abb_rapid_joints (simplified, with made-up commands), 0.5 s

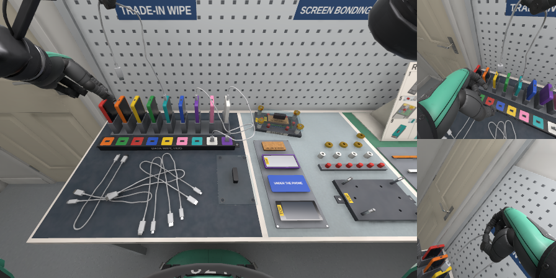R joints 121 5 -92 73 77 -34 40, 558 230 443, 37 43 -82, 55 61 57, 0, tips 18 38 107, 19 51 108, 6 45 63, -10 43 56, -22 42 51. L joints 116 84 -93 135 67 -78 105, 454 254 285, 32 -40 -86, -75 -66 3, 26, tips 15 -19 124, 15 -75 125, 7 -44 74, -10 -41 66, -21 -39 60. Torso joints 285. Base. Head 0 43. Camera 118 0 488, 67 0 -74, 0 -100 0
T_ROB_R: MoveAbsJ [120.9,5.3,-91.5,72.8,77.4,-33.6,39.8], v10, fine, tool0;
T_ROB_R: g_MoveTo 0.0;
T_ROB_R: Set_thumb [17.8,38.2,106.8];
T_ROB_R: Set_index [19.2,51.0,107.8];
T_ROB_R: Set_middle [6.4,44.7,62.5];
T_ROB_R: Set_ring [-10.2,42.7,55.8];
T_ROB_R: Set_little [-22.0,41.8,51.2];
T_ROB_L: MoveAbsJ [116.3,84.2,-92.6,135.4,66.6,-77.6,105.3], v10, fine, tool0;
T_ROB_L: g_MoveTo 26.0;
T_ROB_L: Set_thumb [15.0,-18.5,124.1];
T_ROB_L: Set_index [15.3,-75.3,125.3];
T_ROB_L: Set_middle [6.5,-43.8,74.4];
T_ROB_L: Set_ring [-9.6,-40.7,65.9];
T_ROB_L: Set_little [-21.0,-38.8,59.8];
Set_torso [284.6];
Set_base [0.0,0.0,0.0];
Set_head [0.0,43.3];

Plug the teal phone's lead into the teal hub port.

T_ROB_R: Set_thumb [18.0,45.3,102.8];
T_ROB_R: Set_index [20.5,44.9,104.3];
T_ROB_R: Set_middle [6.4,44.7,62.4];
T_ROB_R: Set_ring [-10.4,43.2,56.2];
T_ROB_R: Set_little [-21.6,41.8,51.3];
T_ROB_L: MoveAbsJ [117.1,96.6,-89.1,128.0,82.7,-64.8,74.7], v150, fine, tool0;
T_ROB_L: g_MoveTo 26.2;
T_ROB_L: Set_thumb [15.3,-18.1,124.1];
T_ROB_L: Set_index [15.3,-75.1,125.3];
T_ROB_L: Set_middle [6.5,-43.8,74.2];
T_ROB_L: Set_ring [-9.7,-40.8,65.5];
T_ROB_L: Set_little [-20.7,-38.8,59.8];
